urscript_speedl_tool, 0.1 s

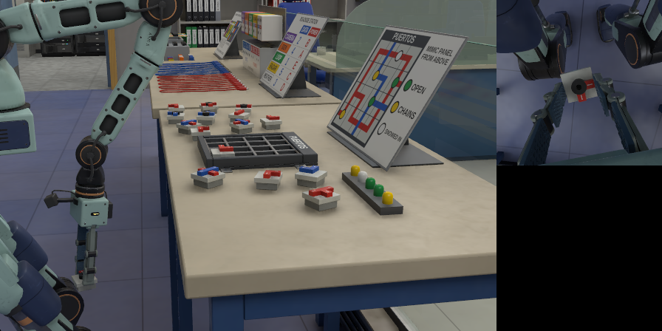R -377 622 1312, -12 99 -6, -50 0 87, 46. Base. Camera 1217, 0 27 96, 100 0 0

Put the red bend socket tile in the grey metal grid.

speedl(in_tool([-0.003, 0.005, -0.097, 0.00, 0.00, 0.00]), a=5)
rq_move(190)
set_base([0.000, 0.000, 0.00])
